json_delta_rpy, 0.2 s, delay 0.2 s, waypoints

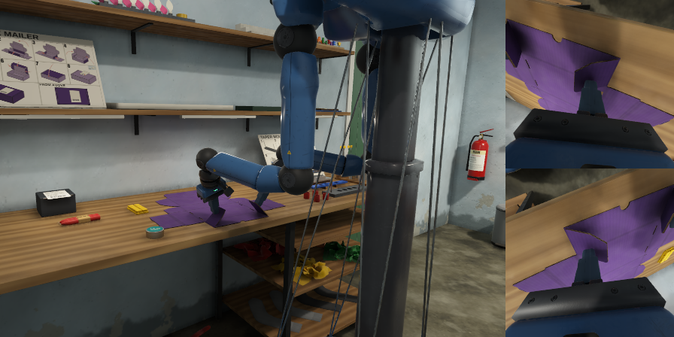R 400 8 53, 39 23 -89, 18 93 32, 0. L 436 201 52, 28 -36 -89, 17 93 -32, 0. Base. Camera -533 974 424, 70 -69 -17, -70 -71 2

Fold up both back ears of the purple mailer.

{"right": {"position": {"x": -4.3, "y": -66.4, "z": 35.5}, "rotation": {"roll": 1.4, "pitch": -0.5, "yaw": 0.0}}, "left": {"position": {"x": 19.3, "y": 63.6, "z": 35.5}, "rotation": {"roll": -1.4, "pitch": 0.2, "yaw": -0.1}}, "base": {"forward": -0.1, "left": -0.4, "turn_left": 0.0}}
